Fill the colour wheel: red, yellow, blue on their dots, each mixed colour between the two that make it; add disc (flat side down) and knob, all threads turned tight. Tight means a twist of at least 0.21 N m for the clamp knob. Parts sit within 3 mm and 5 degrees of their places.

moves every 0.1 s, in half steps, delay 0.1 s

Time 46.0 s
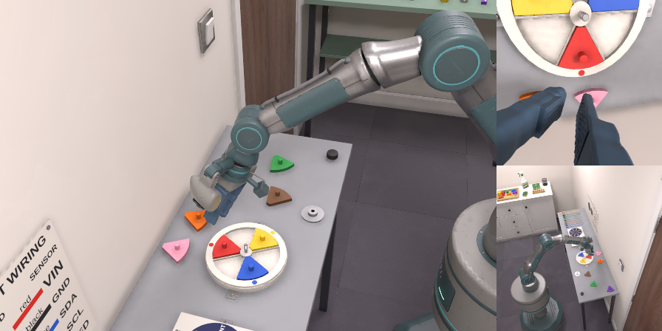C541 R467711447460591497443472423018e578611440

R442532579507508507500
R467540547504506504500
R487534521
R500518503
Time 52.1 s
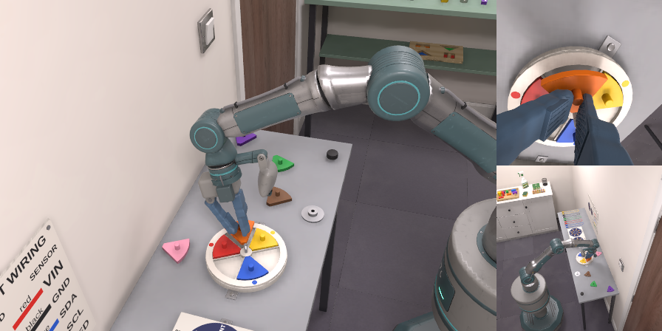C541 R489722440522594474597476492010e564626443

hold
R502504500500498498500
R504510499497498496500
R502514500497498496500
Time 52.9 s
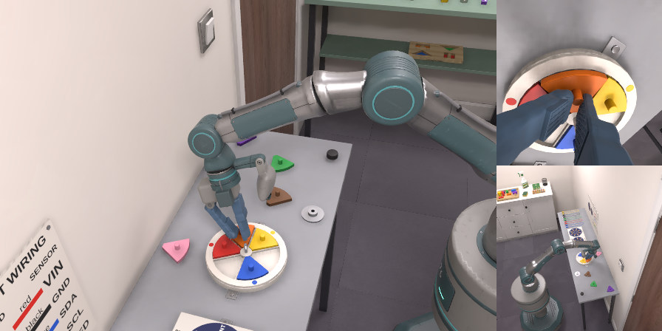C541 R490725439524593474596474493010e562629443

R501498496496500499500
R502500498492500499500
R502502500488500498500
R502504500486500498500
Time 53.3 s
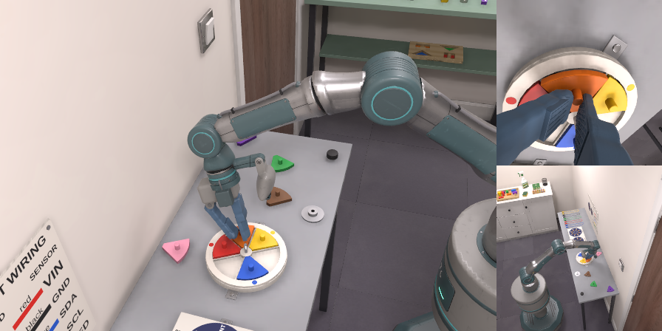C541 R490725439524592470596473494010e562630444

R502504500488500498500
R502502500490500497500
R502502500
hold
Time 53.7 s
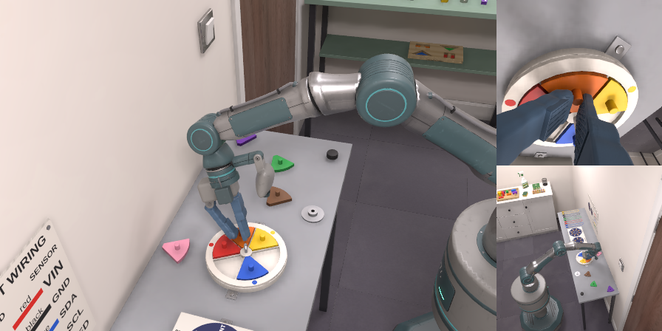C541 R490726440526589463595470497010e560633447

R502500498500500500500
hold
hold
R502500498500500500510
R502500498500500500508
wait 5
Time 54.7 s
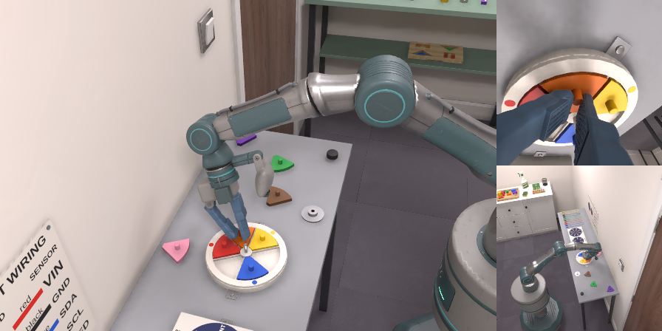C541 R490726440526589463595470497010e560633447

hold
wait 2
R502488500
R504470499500502500500
R507440507500510500500
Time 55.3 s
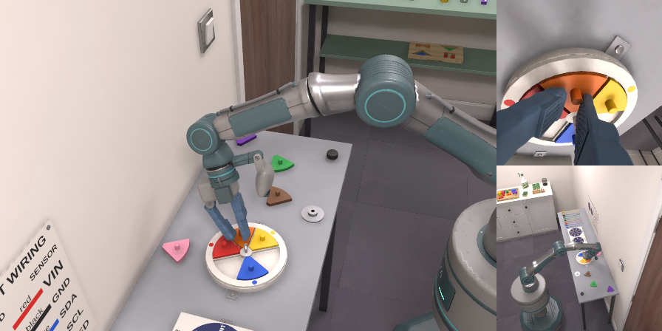C541 R490725440526589463595470497018e561632447

R513422518500522500500
R516432536502544500500
R517458549502562500500
R518482557502570499500
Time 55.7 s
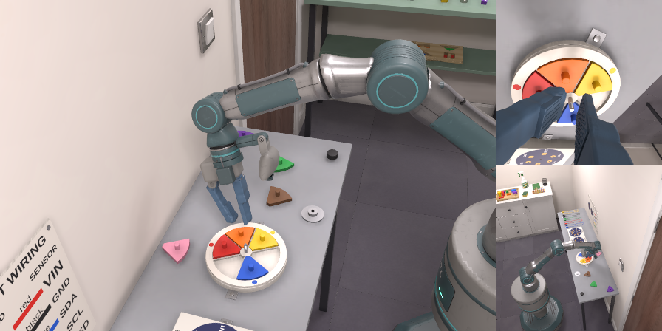C541 R492713444518589459593470476018e569621450

R516492561502572499500
R516496561503572498500
R516496562503572497500
R517496561503572497500
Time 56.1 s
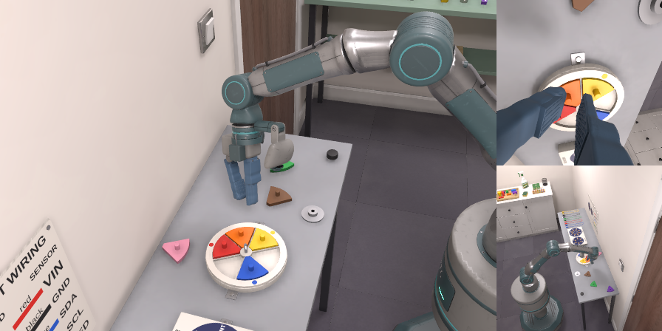C541 R494711455500590456573470439018e577615454

R519498562502574497500
R518498561502572497500
R518498561501572498500
R519498563502572499500
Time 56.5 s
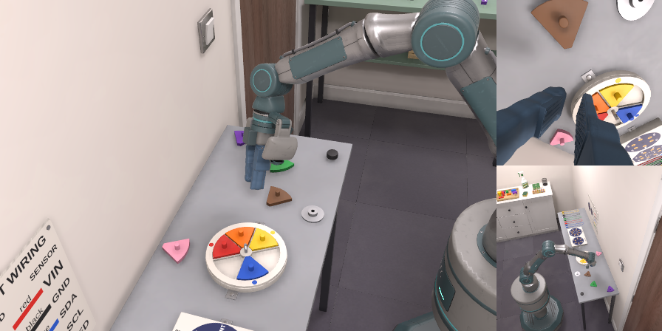C541 R498711469479591464527470409018e589606457

R520498563502572496500
R520496562500572496500
R518496562500572496500
R520496563499572496500
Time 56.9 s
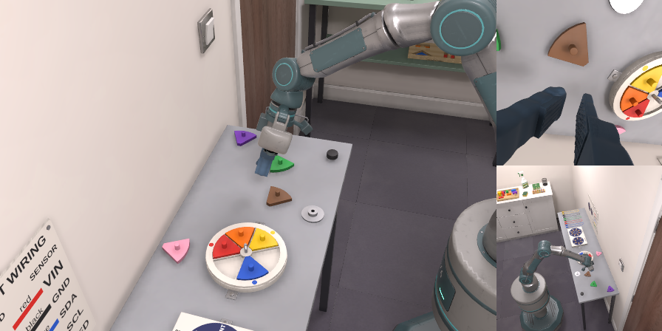C541 R501711480468592476485470406018e595603457

R521498563501572497500
R522498561501570497500
R520498557499566498500
R518496554499564499500
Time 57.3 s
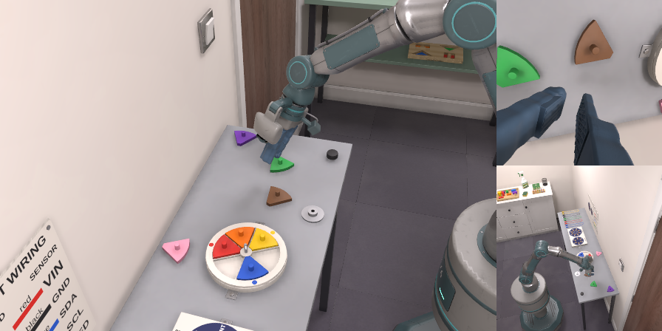C541 R505711495462592496436471429018e600600457

R518498552498560499500
R520500550498558499500
R520504547497556496500
R518518544499554497500
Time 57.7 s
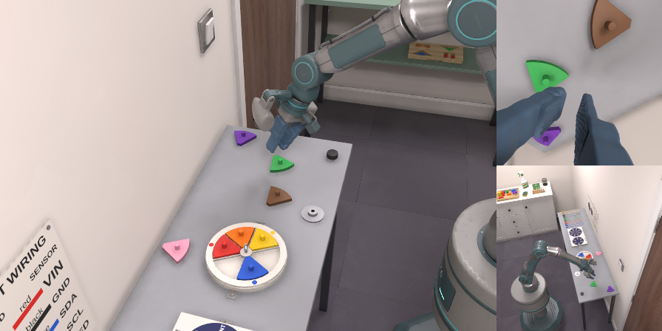C541 R509712504464593508415470457018e601599457

R517534541498548499500
R513540527500532500500
R506534513500516500500
R502518500
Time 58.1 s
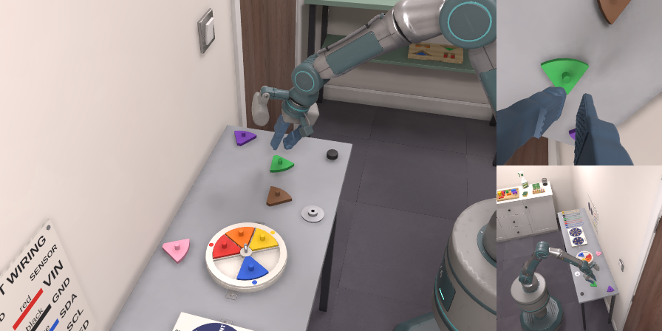C541 R512718512469594517405471486018e598602460

hold
hold
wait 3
R500498496
hold
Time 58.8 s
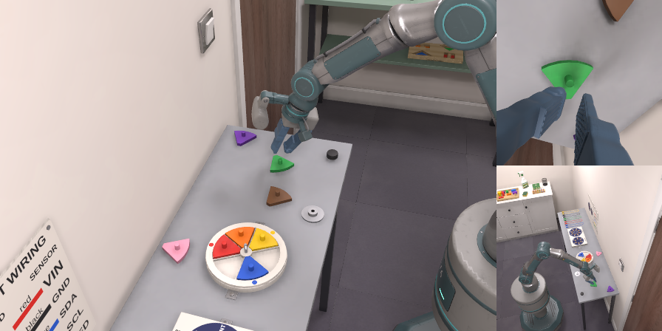C541 R512720513469593518405471488018e597602460

hold
hold
R502504500
R502510502
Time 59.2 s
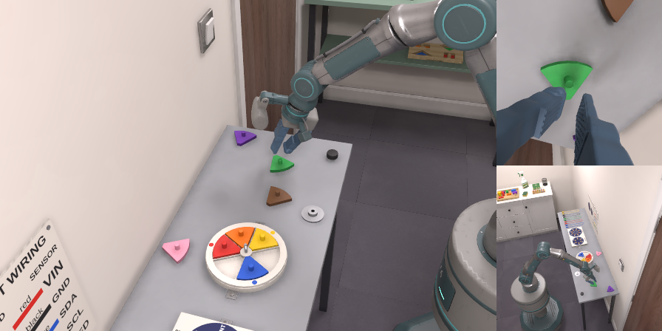C541 R511720512469593518405471488018e597603460

R502522504
R500530504
R500532500
R502528498
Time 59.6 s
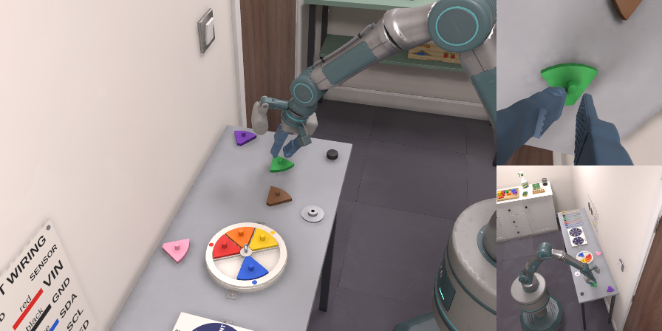C541 R511727513469594518405471488018e594605462

R502522498
R502516498
hold
hold
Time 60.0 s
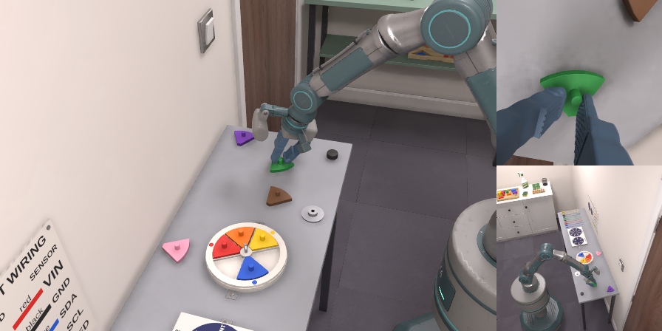C541 R512730513469593518405471488017e593606463

R500500498500500500483
hold
hold
hold
hold
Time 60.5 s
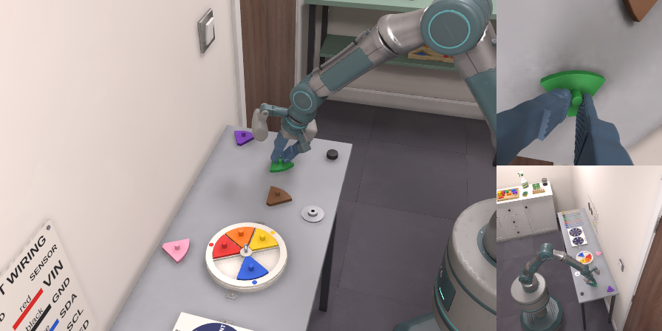C541 R511730513470594518405471488011e592606463

hold
R502498498
R502486498
R502468498
R500436496
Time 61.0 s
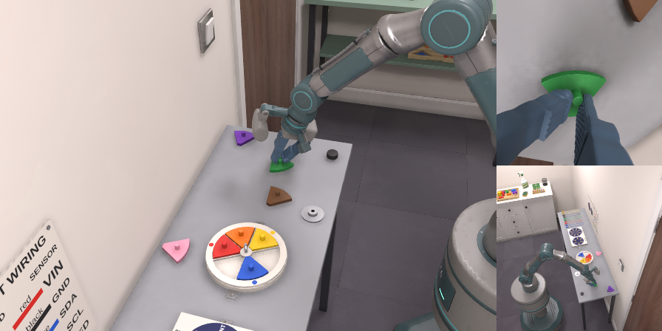C541 R512729513469594518405471488010e594605463

R501416488500498500500
R496416456500488500500
R491434419498476498500
R484462384496466498500
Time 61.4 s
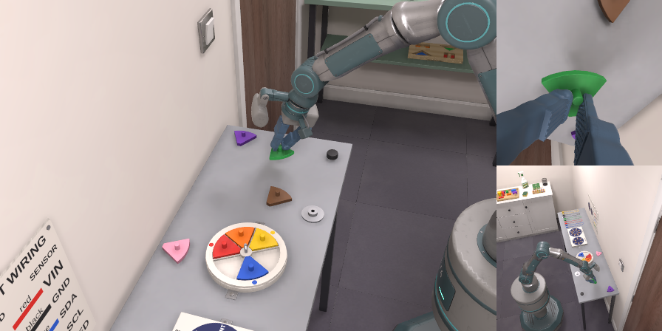C541 R511714508468593516406471483010e600599456

R482486366494460497500
R482498358493456496500
R481500356493456496500
R481498357493456495500
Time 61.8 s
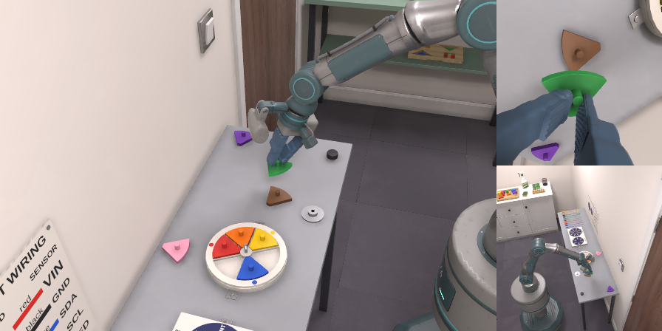C541 R508712486468594507412473462010e602597449

R483498357494456495500
R483498359494456494500
R482500358495456497500
R483500360495456496500
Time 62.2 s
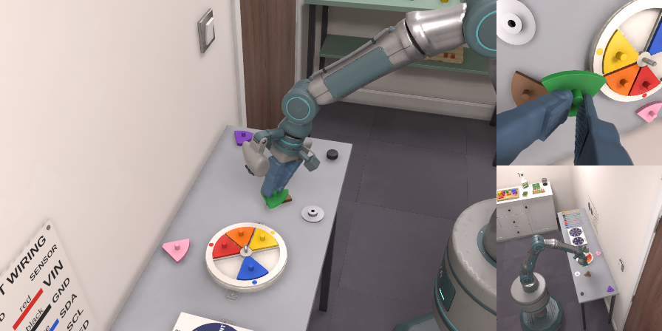C541 R503711454472596493428474436010e599597440

R484504364496458496500
R487526390496466496500
R491550421496476495500
R494554459496488498500
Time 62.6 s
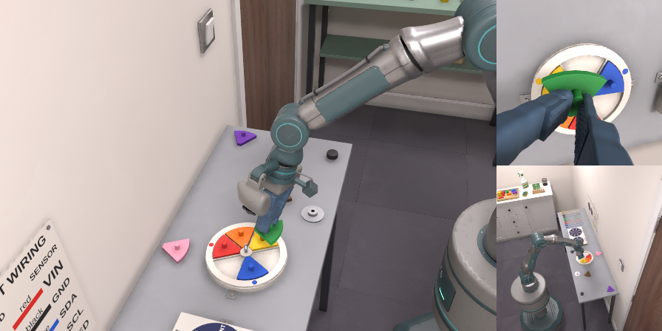C541 R500713432477596486444475421010e595599435

R500540486
R502520499
hold
hold
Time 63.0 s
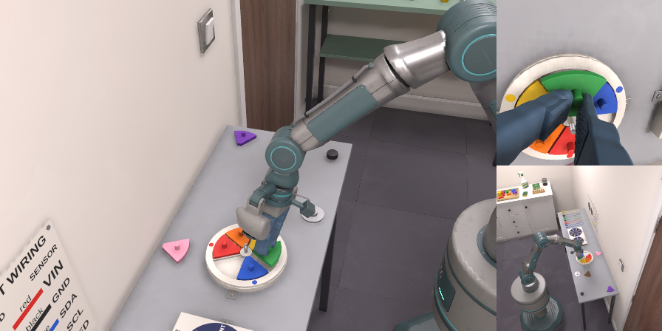C541 R500722426479596483448474418010e590602434

hold
R503498501
hold
R501502502500498500500
R498506501502494499500
R498512501
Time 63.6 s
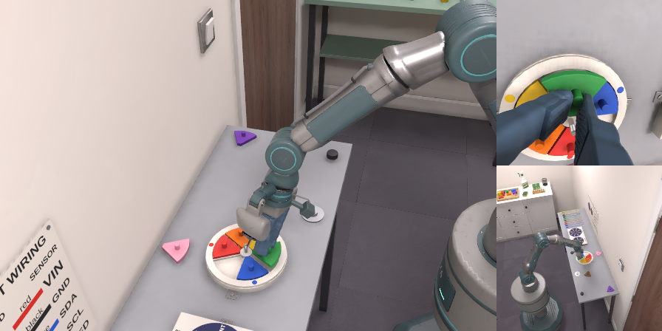C541 R499723427479596483449475418010e589602434

R500514500
R500512500
R497504502
R495498503
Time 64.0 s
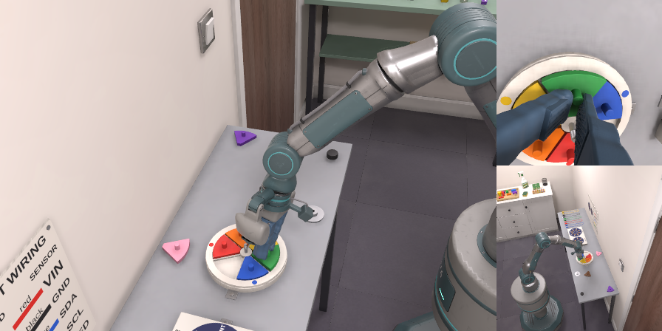C541 R499726427480597483450475417010e587604434

R497498502500500504500
R498500501503500508500
R500500500503500512500
R500500500503500512500
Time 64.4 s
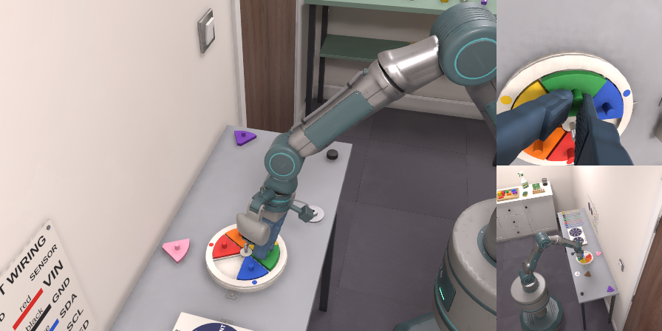C541 R499726427476596484451474417010e588603433

R500502500503500512500
R502502499505500511500
R502502499503500508500
R502502499500500504500
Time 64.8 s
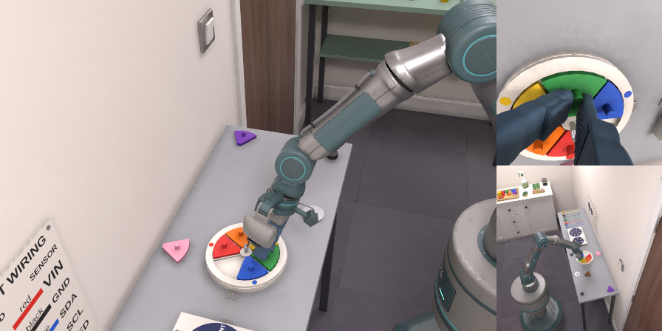C541 R499727427469594486454473416010e590602433

R500500500
hold
hold
R502498499
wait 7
R503498501500500500510
R503498501500500500507
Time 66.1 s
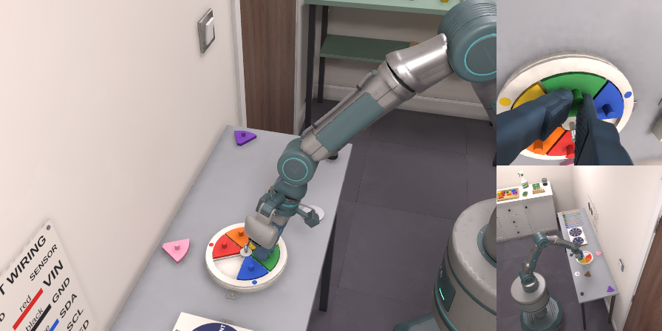C541 R499727427469594486454472416010e590601433

hold
hold
hold
R500498500
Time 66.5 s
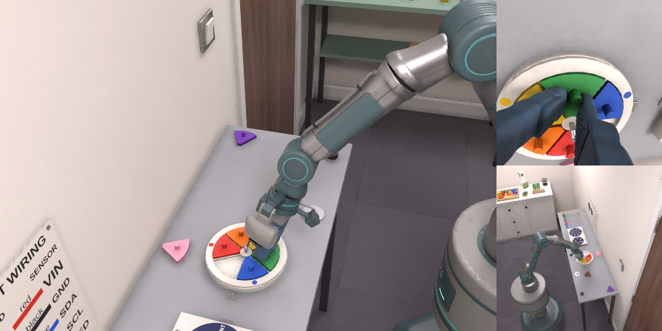C541 R499727427469594486454472416017e590601433

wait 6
R502498503
hold
hold
R501496502
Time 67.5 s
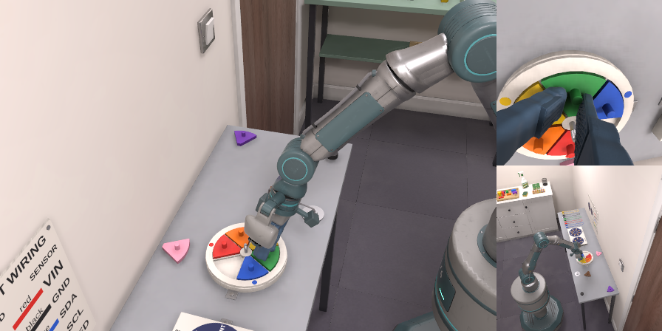C541 R499727427469594486454472416017e590601433

R501486502
R501470502
R499442506
R497424518501502502500
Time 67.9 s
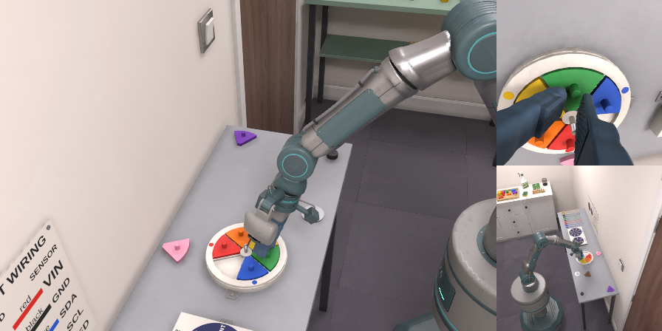C541 R499721427469594486454472416017e593600433

R493432556502506503500
R490456596502510503500
R486482624502512503500
R485492634502514503500
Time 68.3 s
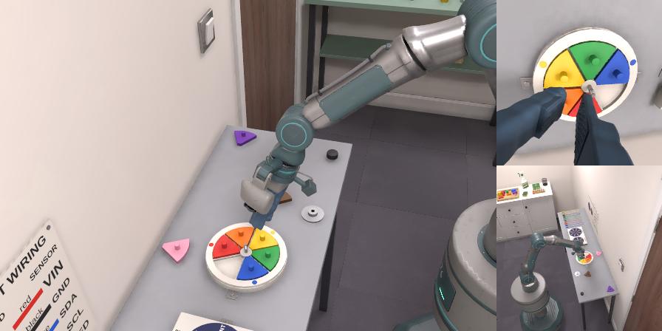C541 R496712444466593489450472418017e597598438

R486498635502514503500
R487496635504514505500
R487498635504514505500
R485498635504514505500
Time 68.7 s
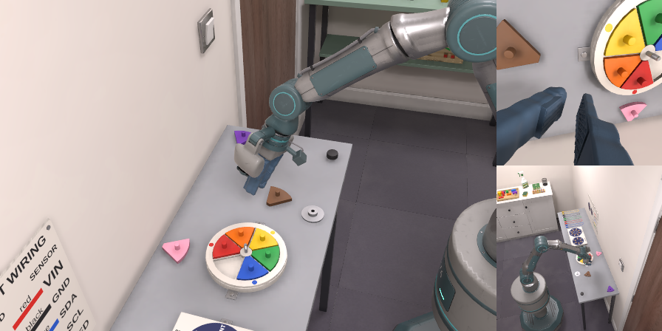C541 R494711467463593493444472422017e595600446

R485498635505514503500
R485496635507514505500
R486496633507514504500
R486496633506514506500
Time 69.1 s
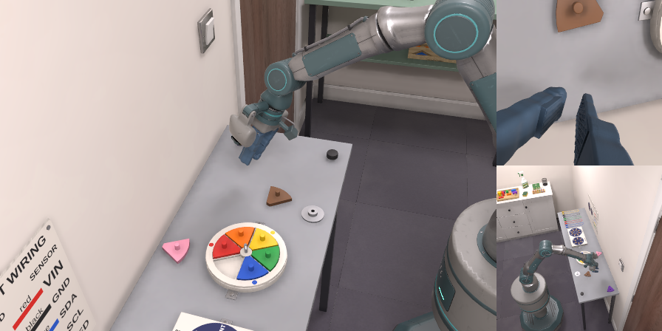C541 R490711498460592499437472428017e590606459

R486498633504514504500
R486496634504514504500
R485496633505514504500
R485498628506514505500
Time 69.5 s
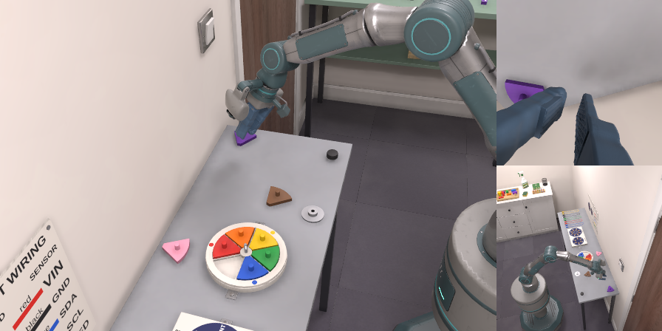C541 R487711525459591505431472433017e586614471

R489516611506512505500
R491534586505508504500
R495540548503506502500
R497532518
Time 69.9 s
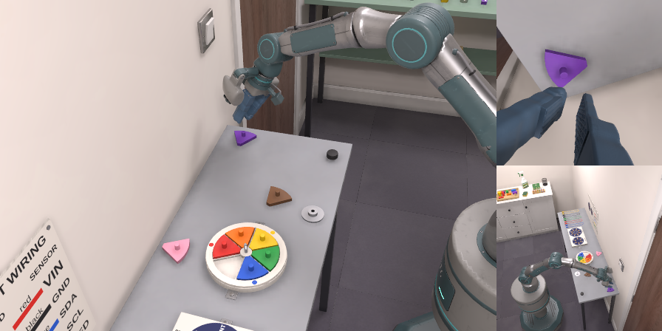C541 R485717544457590509427472437017e582624481

R501516498
hold
hold
hold
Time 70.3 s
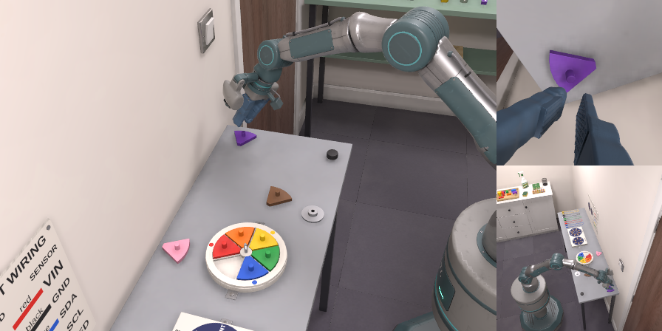C541 R485720544457590510427472437017e582625481

hold
hold
R501496496
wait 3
R501502498
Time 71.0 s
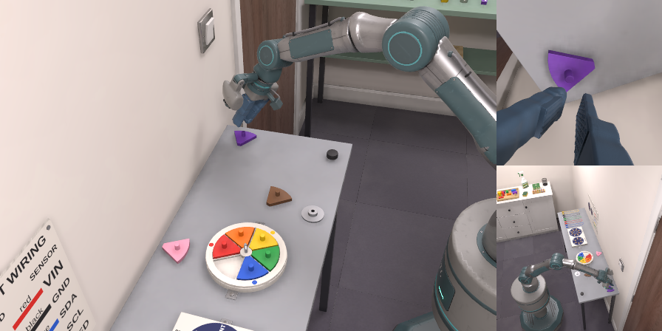C541 R485720544457590510427472437017e582625481

R501510498
R502524501
R501532503
R502532501
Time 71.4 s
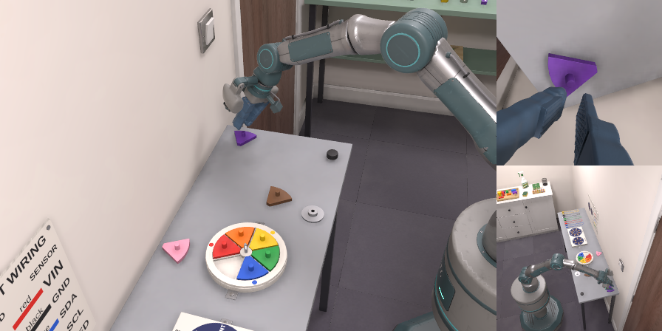C541 R485723544457590510427472437017e581626482

R501528498
R501520498
R501516498
hold
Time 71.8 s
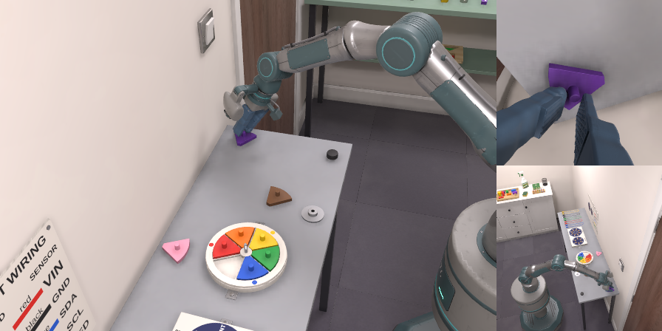C541 R485729544457590510427472437017e580629483

hold
hold
R502498497500500500483
hold
hold
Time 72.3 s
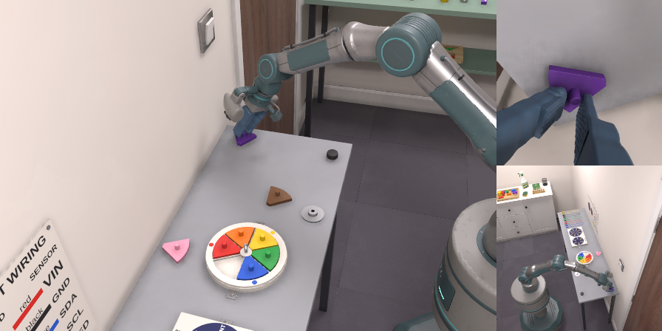C541 R485730544457590510427472437012e580629483

hold
R501490498
R501476498
R501450498500498500500
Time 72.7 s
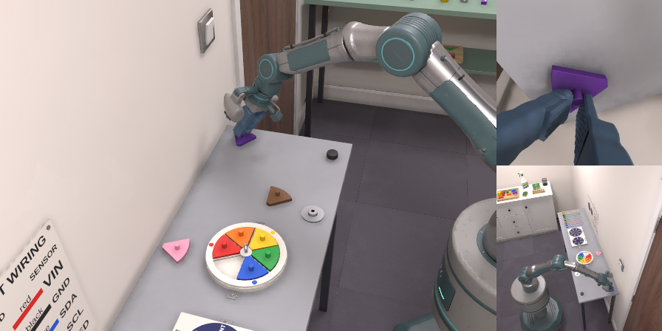C541 R485729544457590510427472437010e580629483

R502422494
R501412474501486498500
R500424437503464500500
R497452403503444500500
